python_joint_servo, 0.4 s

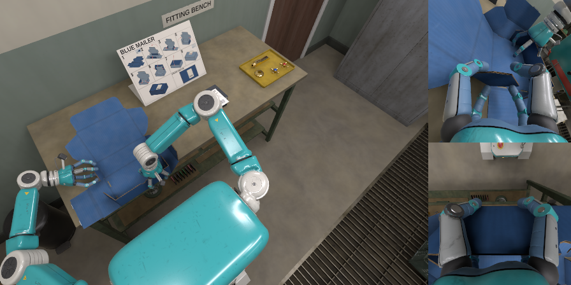R joints 106 36 -97 109 98 -67 46, 389 -56 854, 4 0 -100, 71 70 2, 84, tips 0 -47 123, 47 0 123, 0 50 123, -46 0 123. L joints 63 43 -46 63 -46 81 -96, 533 138 910, -24 -89 -39, -31 -31 90, 52, tips 0 33 123, 33 0 123, 0 -33 123, -33 0 124. Torso joints 355. Base. Camera -71 19 1820, 39 -35 -85, -62 -78 3
right.servo_j([1.850, 0.632, -1.688, 1.903, 1.716, -1.167, 0.809])
right.gripper.move(0.084)
right.move_thumb(0.000, -0.047, 0.123)
right.move_index(0.047, 0.000, 0.123)
right.move_middle(0.000, 0.050, 0.123)
right.move_ring(-0.046, 0.000, 0.123)
left.servo_j([1.093, 0.756, -0.808, 1.097, -0.803, 1.422, -1.677])
left.gripper.move(0.052)
left.move_thumb(0.000, 0.033, 0.123)
left.move_index(0.033, 0.000, 0.123)
left.move_middle(0.000, -0.033, 0.123)
left.move_ring(-0.033, 0.000, 0.124)
torso.move(0.355)
base.move(0.000, 0.000, 0.000)

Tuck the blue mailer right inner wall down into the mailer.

right.servo_j([1.835, 0.629, -1.713, 1.881, 1.745, -1.136, 0.774])
right.gripper.move(0.087)
right.move_index(0.046, 0.000, 0.124)
right.move_middle(0.000, 0.053, 0.124)
right.move_ring(-0.050, 0.000, 0.125)
left.servo_j([1.055, 0.758, -0.816, 1.144, -0.766, 1.467, -1.819])
torso.move(0.354)
